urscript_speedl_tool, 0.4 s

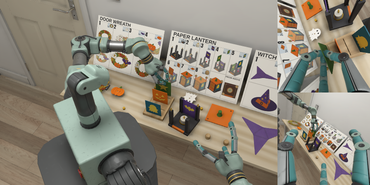R 207 1000 646, -21 7 98, 98 8 20, 142, tips 0 -82 147, 71 41 147, -71 41 147. L 34 1177 1122, 48 85 -20, -38 0 -92, 0, tips 0 8 146, 5 -4 146, -4 -4 146. Base. Camera 1312, -6 74 67, 100 8 0

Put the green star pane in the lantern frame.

speedl(in_tool([0.000, 0.000, 0.000, 0.00, 0.00, 0.00]), a=5) # right
rq_move(0) # right
set_thumb([0.000, 0.000, 0.000]) # right
set_index([0.000, 0.000, 0.000]) # right
set_middle([0.000, 0.000, 0.000]) # right
speedl(in_tool([0.084, -0.004, -0.091, 0.31, -0.14, -0.60]), a=5) # left
rq_move(186) # left
set_thumb([0.000, 0.000, 0.000]) # left
set_index([0.000, 0.000, 0.000]) # left
set_middle([0.000, 0.000, 0.000]) # left
set_base([0.000, 0.000, 0.000])
